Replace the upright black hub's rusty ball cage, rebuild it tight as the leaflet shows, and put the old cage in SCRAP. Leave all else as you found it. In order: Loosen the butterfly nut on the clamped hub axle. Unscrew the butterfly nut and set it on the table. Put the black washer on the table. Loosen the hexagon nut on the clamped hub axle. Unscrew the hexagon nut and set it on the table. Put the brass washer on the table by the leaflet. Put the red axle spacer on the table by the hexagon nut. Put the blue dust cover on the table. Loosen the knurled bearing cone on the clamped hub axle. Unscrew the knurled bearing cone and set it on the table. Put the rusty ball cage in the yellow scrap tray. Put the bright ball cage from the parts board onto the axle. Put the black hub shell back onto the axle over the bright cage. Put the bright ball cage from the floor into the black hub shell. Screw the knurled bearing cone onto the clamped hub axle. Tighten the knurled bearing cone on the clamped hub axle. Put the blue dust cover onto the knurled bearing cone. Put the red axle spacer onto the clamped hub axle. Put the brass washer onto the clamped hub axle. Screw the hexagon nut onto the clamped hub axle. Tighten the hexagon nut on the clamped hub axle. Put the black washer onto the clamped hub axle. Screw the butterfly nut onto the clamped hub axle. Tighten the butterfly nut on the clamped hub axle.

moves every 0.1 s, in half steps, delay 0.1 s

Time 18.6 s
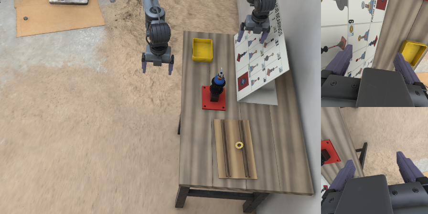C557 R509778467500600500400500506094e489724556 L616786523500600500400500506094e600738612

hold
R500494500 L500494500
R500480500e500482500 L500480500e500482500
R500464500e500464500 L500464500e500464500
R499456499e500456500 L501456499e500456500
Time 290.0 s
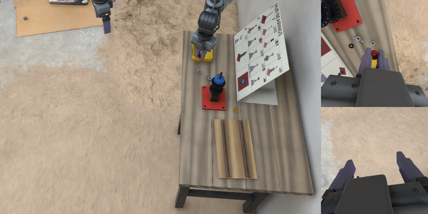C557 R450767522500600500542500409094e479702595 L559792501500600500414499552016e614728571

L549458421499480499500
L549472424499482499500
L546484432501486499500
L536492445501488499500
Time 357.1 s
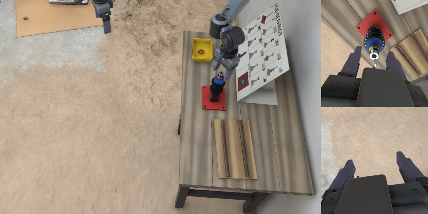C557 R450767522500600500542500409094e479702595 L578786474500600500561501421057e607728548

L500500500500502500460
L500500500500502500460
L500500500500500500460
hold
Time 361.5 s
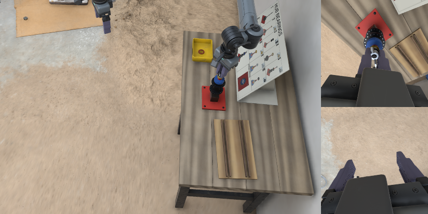C557 R450767522500600500542500409094e479702595 L578787474500600500560500420017e596728550

L500500500500498500540
hold
hold
hold
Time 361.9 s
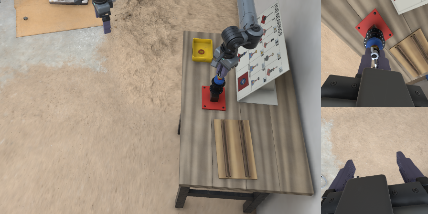C557 R450767522500600500542500409094e479702595 L578787474500600500561500421017e596728550

hold
hold
hold
hold
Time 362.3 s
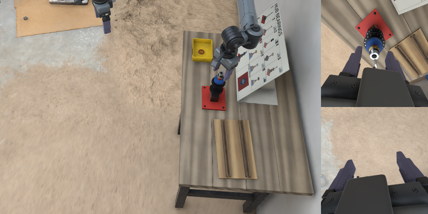C557 R450767522500600500542500409094e479702595 L578787474500600500561500421057e596728550

L500500500500492500500
L500500500500454500500
L500500500500412500500
L501500501500394500500
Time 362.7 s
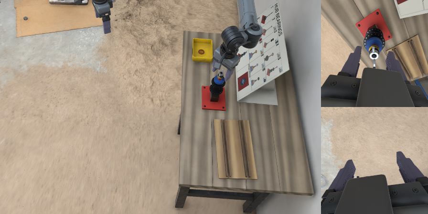C557 R450767522500600500542500409094e479702595 L578787473500600500578500437057e597728551

L500500500500390500500
L500500500500390500500
L500500500500392500500
L500500500500390500500
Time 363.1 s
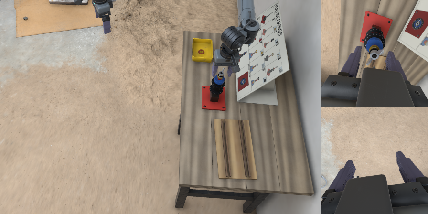C557 R450767522500600500542500409094e479702595 L578787474500600501597500526057e600729556

L500500500499390499500
L500500500499390499500
L500500500500390500500
L500500500500390500500
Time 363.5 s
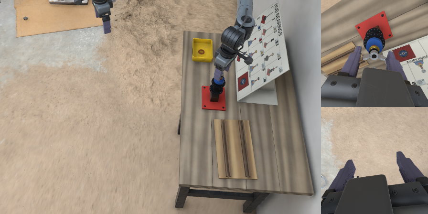C557 R450767522500600500542500409094e479702595 L578787474500600500554500584057e602729559

L500500500500392500500
L501500499500392500500
L500500500501390499500
L500500500501390499500
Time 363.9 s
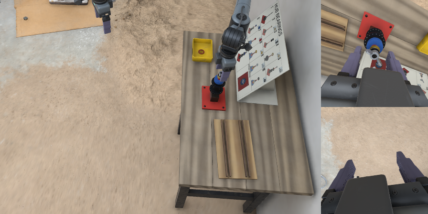C557 R450767522500600500542500409094e479702595 L578787473500600500474500597057e604729560

L500500500500390500500
L500500500499390499500
L500500500499390499500
L500500500500390500500
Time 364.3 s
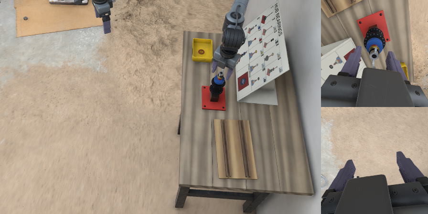C557 R450767522500600500542500409094e479702595 L578787474500600500411500545057e606729559

L500500500500390500500e502498479
L500500500500390500500
L500500500500390500500
L500500500501390499500
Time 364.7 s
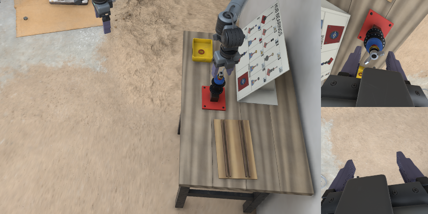C557 R450767521500600500542500409094e479702595 L578787474500600500407500464057e607729556

L500498497501390499500
L500500500500390500500
L501500501500392500500
L500500500500390500500e501500483
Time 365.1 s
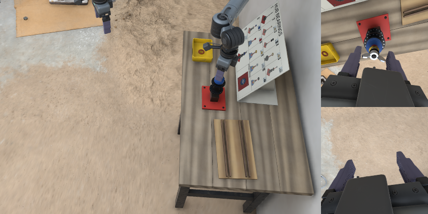C557 R450767522500600500542500409094e479702595 L578787474500600500464500407057e607728550

L499500499500390500500e502500493
L500500500500390500500e502500496
L500500500500398500500e501498499
L500500500500436500500
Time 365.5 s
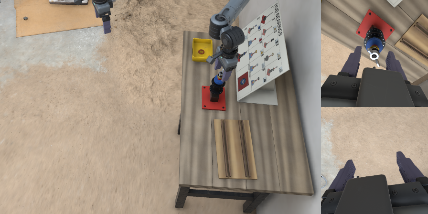C557 R450767522500600500542500409094e479702595 L578787473500600500545500411057e607728548

hold
hold
L500500500500500500460
L500500500500500500460
L500500500500500500460
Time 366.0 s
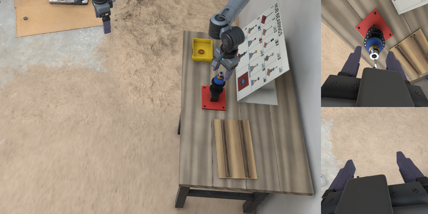C557 R450767522500600500542500409094e479702595 L578787474500600500561500421057e607728548

L500500500500502500460
L500500500500500500462
hold
hold
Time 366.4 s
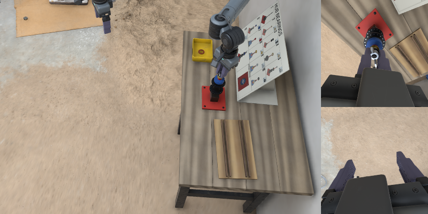C557 R450767522500600500542500409094e479702595 L578787474500600500561500421018e607728548

hold
L500500500500508500500
L500500500500548500500
L500500500500588500500
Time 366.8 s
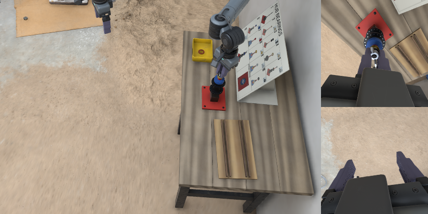C557 R450767522500600500542500409094e479702595 L578787474500600500555500417017e607728549

L500500500500606500500
L500500500500610500500
L500500500500610500500
L500500500500610500500
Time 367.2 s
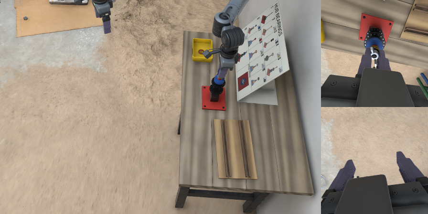C557 R450767522500600500542500409094e479702595 L578787474500600500489500401017e607729553

L500500500500610500500
L500500500500610500500
L500500500500610500500
L500500500500610500500
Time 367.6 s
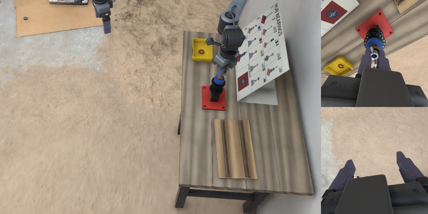C557 R450767522500600500542500409094e479702595 L578787474500600500419500442017e607729557

L500500500500610500500
L500500500500610500500
L500500500501610501500
L500500500501610501500
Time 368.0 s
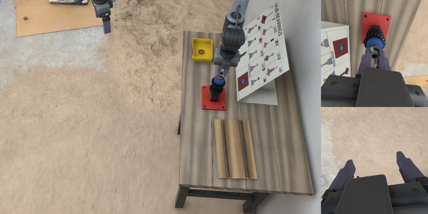C557 R450767522500600500542500409094e479702595 L578787474500600500402500521017e606729559

L500500500500610500500
L500500500500610500500
L500500500500610500500
L500500500501610501500
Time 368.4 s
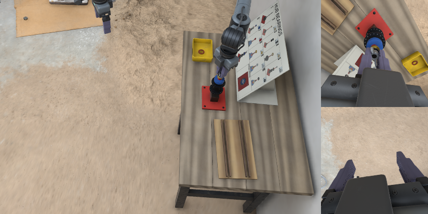C557 R450767522500600500542500409094e479702595 L578787474500600500450500587017e604729560

L500500500501610501500
L500500500500610500500
L500500500500610500500
L500500500500610500500
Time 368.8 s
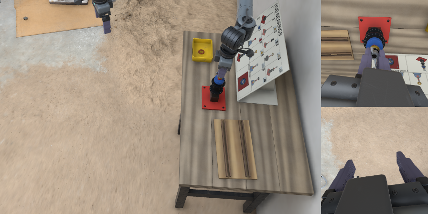C557 R450767522500600500542500409094e479702595 L578787474500600500532500595017e601729558

L500500500501610501500
L500500500501610501500
L500500500500610500500
L500500500500610500500
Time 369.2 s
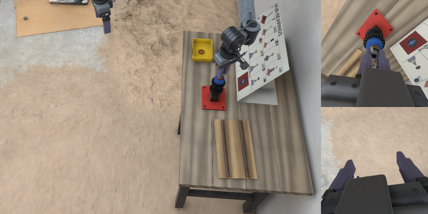C557 R450767522500600500542500409094e479702595 L578787474500600501592500540017e598729554

L500500500500610500500e497498491
L500500500500610500500e503498500
L500500500501610501500
L500500500501602501500e495498491
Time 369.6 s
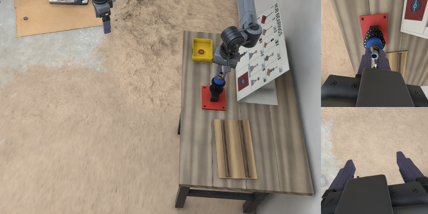C557 R450767522500600500542500409094e479702595 L578787474500600500591500459017e598728551

L500500500500564500500
hold
hold
L500500500499500501540
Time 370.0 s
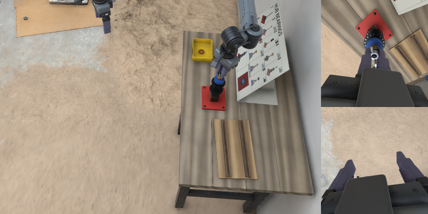C557 R450767522500600500542500409094e479702595 L578787474500600501561500421017e597728550

hold
L500500500500500500500
hold
hold
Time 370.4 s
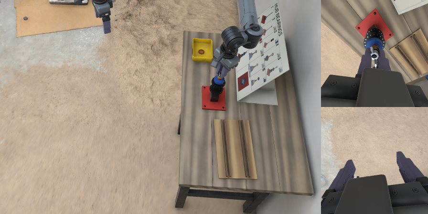C557 R450767522500600500542500409094e479702595 L578787474500600500561500420022e597728550

hold
hold
hold
L500500500500492500500
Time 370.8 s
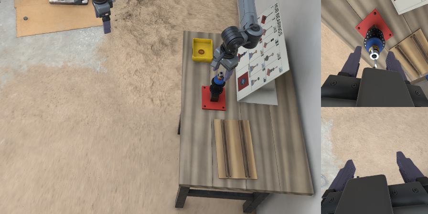C557 R450767522500600500542500409094e479702595 L578787474500600500561500421057e597728550

L500500500500456500500
L500500500500418500500
L500500500500400500500
L500500500500398500500
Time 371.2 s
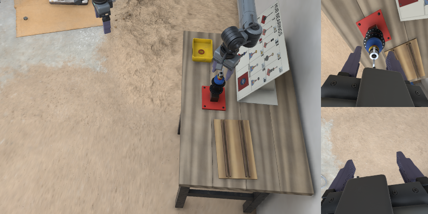C557 R450767522500600500542500409094e479702595 L578787474500600500583500444057e598728552

L500500500500398500500
L500500500500396500500
L500500500499396499500
L500500500499398499500
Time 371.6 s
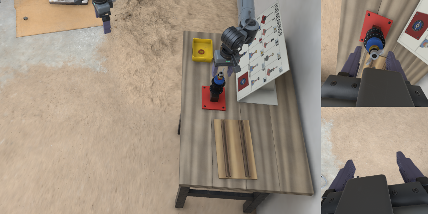C557 R450767522500600500542500409094e479702595 L578787473500600501598500519057e600728556

L500500500500398500500
L500500500500398500500
L500500500500398500500
L501500501500398500500
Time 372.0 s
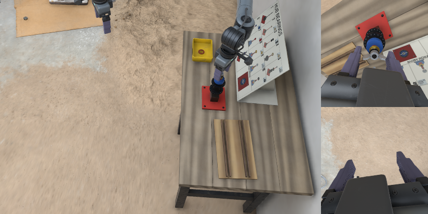C557 R450767522500600500542500409094e479702595 L577787474500600500556500583057e602729559

L500500500501398499500
L500500500501396499500
L500500500499396499500
L500500500499406499500
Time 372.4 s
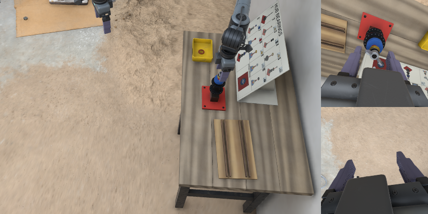C557 R450767521500600500542500409094e479702595 L578787474500600501471499596057e605729560

L500500500500442500500
hold
L500500500500498500500
L500500500500500500460
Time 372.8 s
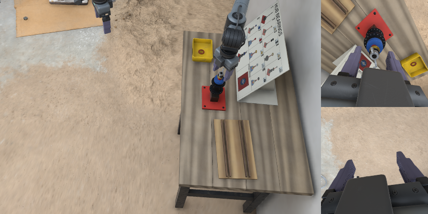C557 R450767522500600500542500409094e479702595 L578787474500600500439500580057e605729560

L500500500500500500460
L500500500500500500460
hold
hold
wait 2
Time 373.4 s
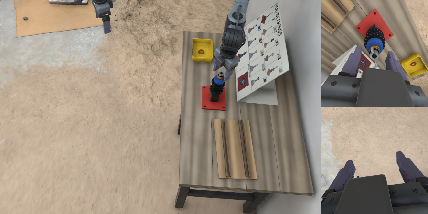C557 R450767522500600500542500409094e479702595 L578787474500600500439500579049e605729560

L500500500500500500460
hold
hold
hold
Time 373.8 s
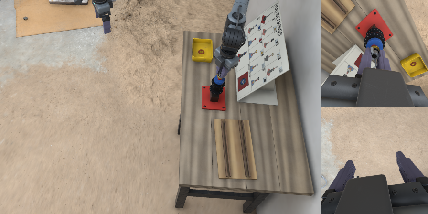C557 R450767522500600500542500409094e479702595 L578787474500600500439500579017e605729560

hold
L500500500500508500500
L500500500500540500500
L500500500500572500500
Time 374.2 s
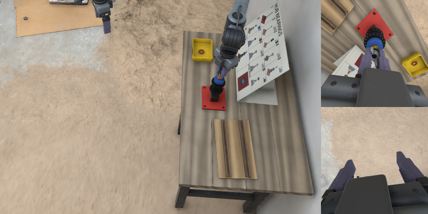C557 R450767522500600500542500409094e479702595 L578787474500600500444500583017e605729560

L500500500500588500500
L500500500500588500500
L500500500500558500500
hold
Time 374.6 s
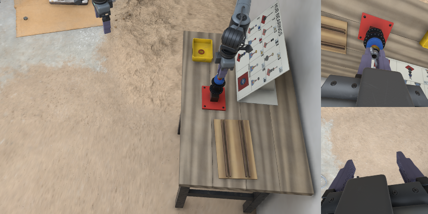C557 R450767522500600500542500409094e479702595 L578787474500600500500500600017e604729560

hold
L500500500500504500522
hold
hold
L500500500500504500500
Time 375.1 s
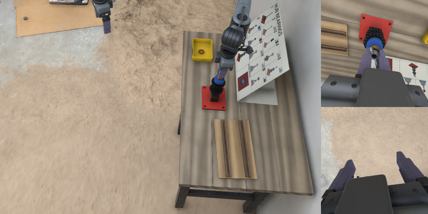C557 R450767522500600500542500409094e479702595 L578787474500600500503500600017e604729560

hold
hold
L500498500
L500486500
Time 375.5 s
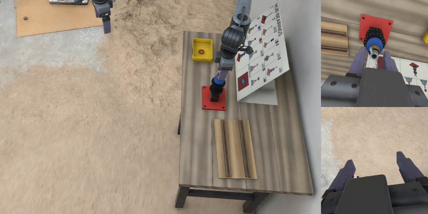C557 R450767522500600500542500409094e479702595 L578787474500600500505500600039e604729560

L503468500500500500540
L507446499500500500540
L516430499500500500540e491502503
L535434497500500500540
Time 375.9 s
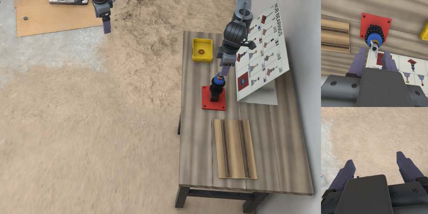C557 R450767522500600500542500409094e479702595 L579776473500600500505500600039e602729561

L555448498500500500540
L562468496501500499540
L560484496501500499531
L551492496
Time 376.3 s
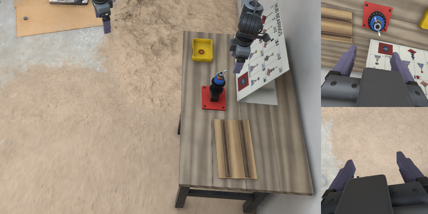C557 R450767522500600500542500409094e479702595 L592768473500600500505500600079e601729561

L540496498
L527498499
L518500499
hold
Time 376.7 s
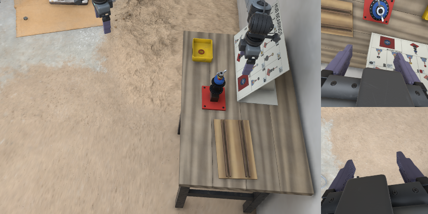C557 R450767522500600500542500409094e479702595 L598767473500600500505500600094e600729561

L503500500
hold
hold
hold
